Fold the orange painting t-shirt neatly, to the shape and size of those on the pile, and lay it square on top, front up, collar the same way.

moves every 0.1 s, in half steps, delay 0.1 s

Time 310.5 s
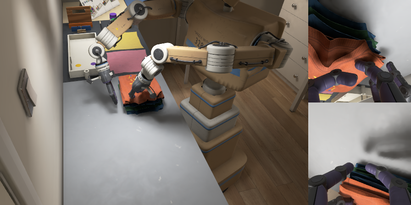C541 R468692475534587464487542590020t500482645i500518647e488615545 L489685475466588532430500429000t500500646i500489608e566610438

R511502500 L504502502
R510502502t500501501 L503502500
R510500502 L503502500
R510500502t500501500 L504502502
R510500502i500499500
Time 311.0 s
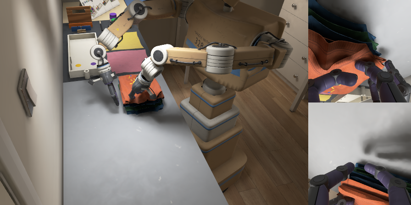C541 R469693475534587464487542590017t500483646i500516647e488615545 L489686475466588532430500429000t500499646i500489608e566611438

R510500502 L503500500t500501500
R510498502e504510493
Re504510493
hold
hold
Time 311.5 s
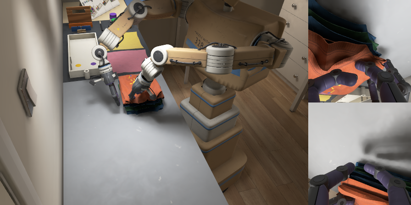C541 R470694475534587464487543590015t500484646i500515647e488615545 L489686475466588532430500429000t500500646i500489608e565611438

hold
R508496503
R513494505 Lt500501501
R513494505
R510494505
R508496503
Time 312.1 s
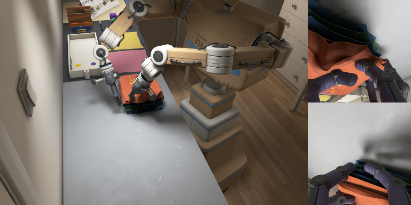C541 R472693475534587464487542590015t500484646i500515647e487614546 L489686475466588532430500429000t500500646i500489608e565611438

R508496503
R510496505
R510496505 Lt500502501
R511496503
Ri500500499 Lt500503501
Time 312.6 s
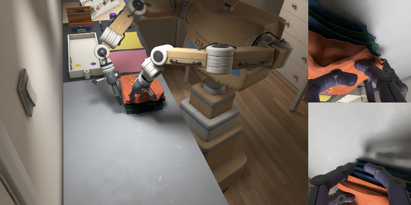C541 R473693476534587464487542590015t500484646i500516647e487612547 L489686475467588532430500429000t500499646i500489608e566611438

R510498502
hold
R508496503 Lt500503502
hold
R507496502 Lt500503502
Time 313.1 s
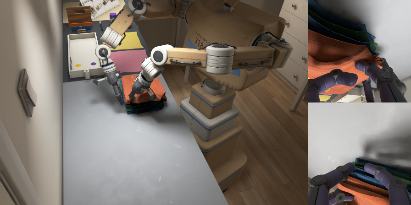C541 R474693476534587464487542590016t500484646i500516646e487612548 L489686475467588532430500429000t500500646i500489608e566611438

hold
Rt500503499i500497499
Rt500506498i500491497
Rt500509497i500486495 Lt500503501
R506496500
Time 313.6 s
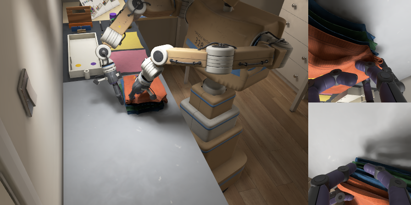C541 R474693476534587464487542590009t500488645i500514646e487612548 L489686475467588532430500429000t500500646i500489608e566611438

Rt500502499i500493497
Rt500492503i500510504
Ri500513505
Ri500514505
Ri500512504
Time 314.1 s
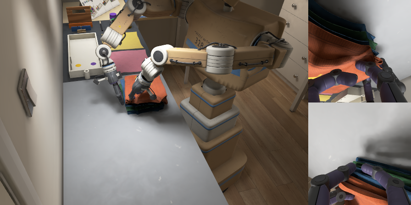C541 R475693475534587464487543590008t500486646i500511645e487612548 L489686475466588532430500429000t500500646i500489608e566611438

hold
hold
Ri500503500
L503498500
Ri500501500
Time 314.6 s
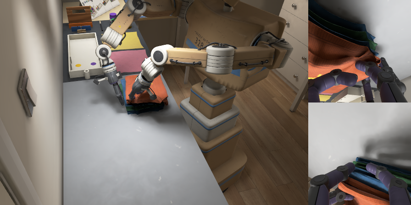C541 R475693476534587464487542590019t500484646i500519648e487612548 L489686475467588532430500429000t500500646i500489608e566611438

Ri500500499
Lt500502502
Ri500499500
Ri500499500
Ri500498500
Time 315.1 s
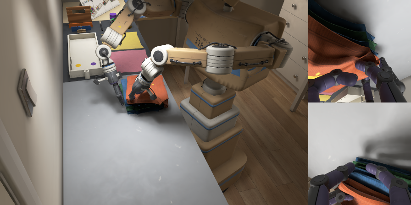C541 R475693476534587464487542590018t500484646i500519647e487612548 L489686475466588532430500429000t500500647i500489608e566611438

Ri500498499
Ri500497499
Ri500497499 Lt500503501
Ri500497499
Ri500496499
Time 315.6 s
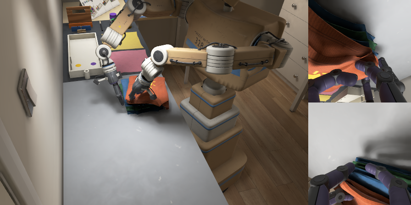C541 R475693476534587464487542590018t500484646i500518647e487612548 L489686475466588532430500429000t500500646i500489608e566611438

hold
Ri500496499
Ri500496499
Ri500496499
Ri500496499
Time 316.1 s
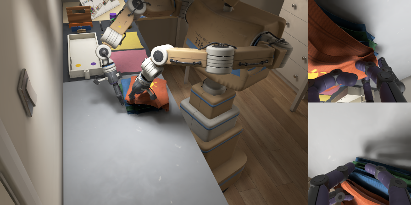C541 R475693476534587464487542590016t500484646i500517647e487612548 L489686475467588532430500429000t500500646i500489608e566611438

Ri500496499
Ri500496499
Ri500496499 Lt500502501
hold
hold
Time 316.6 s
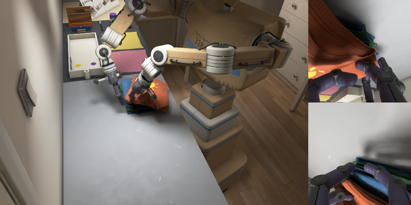C541 R475693476534587464487542590015t500484646i500515647e487612548 L489686475467588532430500429000t500500646i500489608e566611438

hold
R483494497t500490500i500509500
R463490490t500488500i500513500
R463488493i500513500
R473484501
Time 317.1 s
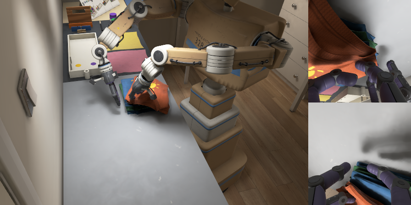C541 R471692475534587464487542590028t500476646i500521646e488614545 L489686475466588532430500429000t500500646i500489608e566611438

R483482508i500503500
R493482510
R498488507
hold
hold
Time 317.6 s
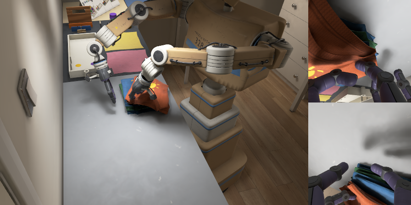C541 R466689475534587464487542590040t500472646i500528646e489616543 L489686475466588532430500429000t500500646i500489608e566611438

Lt500503501
R504494504t500501500i500499500
R502480514501500501500t500505499i500493499
R501464521504500504500t500501500i500499500
R499454525505500506500i500500501
R501456527507500504500
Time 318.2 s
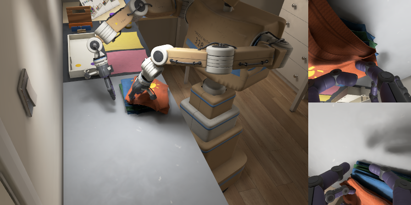C541 R465685478532588465486541590034t500474646i500525646e488612545 L489686475467588532430500429000t500500646i500489608e566611438

R501460527507500504500i500501500 Lt500502501
R501466527507502504500
R503472527505502506500
R505478528505502506500e504484507
R506484527508502506500
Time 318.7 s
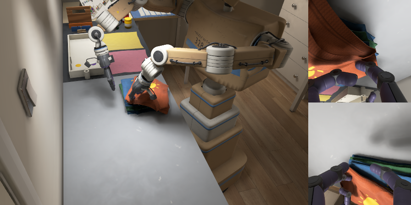C541 R464677484528591469486535592037t500473646i500526647e488601550 L489686475467588532430500429000t500500646i500489608e566611438

R513488529508502506500
R519490532510502507500
R526488536510502507500e497482523
R531490539510504507500e496480528
R537492539510506507500e496478531
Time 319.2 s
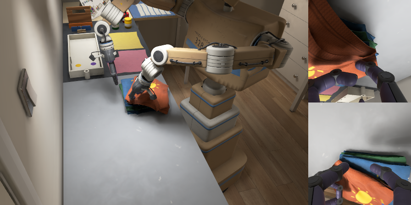C541 R467674491522594475486529595037t500473646i500526646e487595556 L489686475466588532430500429000t500500646i500489608e566611438

R541492538510506507500 Lt500502502
R546492539510506507500
R547494538511506506500
R548492537511506506500 Lt500502501
R547494535511506506500
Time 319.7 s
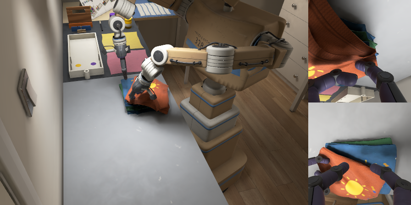C541 R478673502513598482490519598037t500473646i500526646e486588566 L489686475466588532430500429000t500500646i500489608e566611438

R547496532510506505500
R547496527508506506500
R543496522508506506500
R542498518510506505500
R542500515510506505500
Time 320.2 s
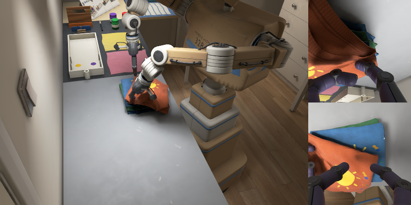C541 R489673510507599489495511599037t500473646i500526646e488584570 L489686475466588532430500429000t500500646i500489608e566611438

R543502514507508504500
R545504515507508504500
R545508515508506503500
R542510515508506503500
R539510512507506504500
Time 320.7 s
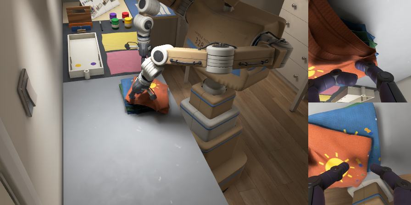C541 R500674514502600496501504600037t500473646i500526646e490583567 L489686475466588532430500429000t500500646i500489608e565611438

R535510511506506503500
R527510508504504502500e508498482
R518510505
R511508503
R506510503
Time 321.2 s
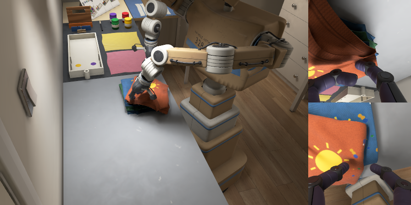C541 R506678516500600499504501600037t500473646i500526646e491582563 L489686475466588532430500429000t500500646i500489608e565611438

R504510502
R504510502501500501500
R504510502
R503510500
hold
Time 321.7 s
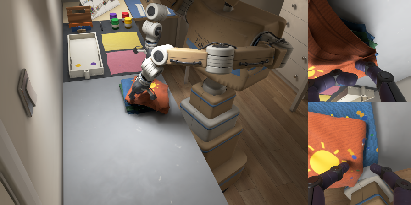C541 R507681516500600500504500600037t500473646i500526646e491584561 L489686475466588532430500429000t500500646i500489608e565611438

Lt500503500
R501498501
hold
Lt500502501
R503502500
R503508500 Lt500501502
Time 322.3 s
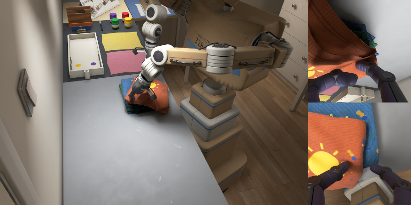C541 R507682516500600500504500600037t500473646i500526646e491585561 L489686475466588532430500429000t500501645i500489608e565611438

R503512500
R503512500
R503508500
R501506501
R501504501
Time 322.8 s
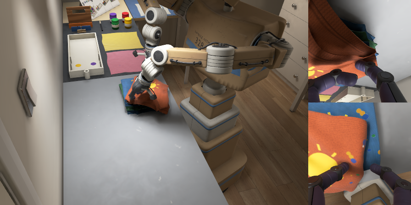C541 R507685516500600500504500600037t500473646i500526646e490587560 L489686475466588532430500429000t500500646i500489608e565611438

R503504500
R503504500
R503504500
R501502501
R501502501
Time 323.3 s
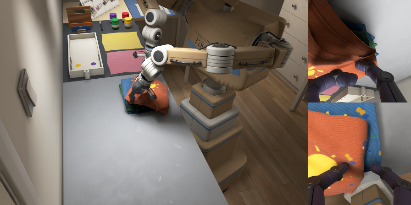C541 R507686516500600500504500600037t500473646i500526646e489588559 L489686475466588532430500429000t500500646i500489608e565611438

hold
hold
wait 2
R503500500t500503499i500496499
R503500497t500511497i500484496
R502498496t500505500i500496500
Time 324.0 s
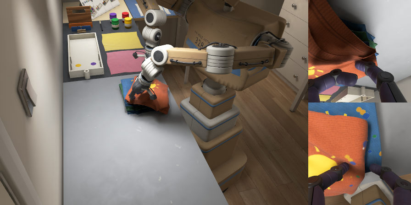C541 R507687516500600500504500600033t500474646i500524646e489588559 L489686475466588532430500429000t500500646i500489608e565611438

R502498496t500504499i500495499
R503498494t500515495i500481492
R502500493t500525488i500465481
Rt500526487i500465479
R502498496t500521490i500473485
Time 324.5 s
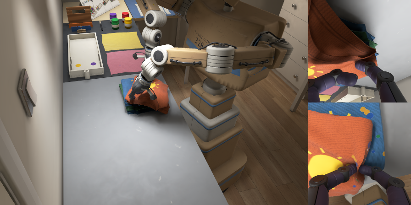C541 R507687514500600500504500600001t500489642i500506640e490588558 L489686475466588532430500429000t500500646i500489608e565611438

R503498494i500473484
R502500493t500522489i500472483
R502500493t500523488i500471482 Lt500502500
Ri500470481
R502498496t500523487
